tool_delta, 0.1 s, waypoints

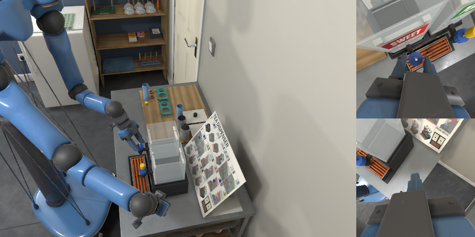R -26 994 537, 31 82 48, 84 0 -54, 0. L -165 1028 863, 45 87 -21, -41 0 -91, 44. Base. Camera 1194, 2 70 72, 100 -3 0

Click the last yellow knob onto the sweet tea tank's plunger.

R500500500501501500501 L496500493500500501500 B500501500
